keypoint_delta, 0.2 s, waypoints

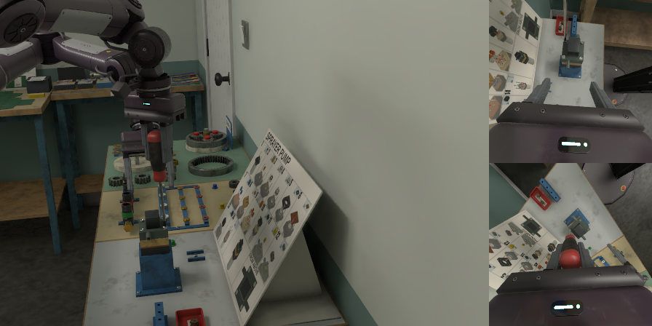R -178 350 1061, 0 100 -1, -89 0 45, 29. L -221 458 1184, 10 82 -57, -98 0 -18, 78. Base. Camera 646, -1 33 94, 100 3 0

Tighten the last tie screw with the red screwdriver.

R500495500476501514526501486 L501500500 B500500500
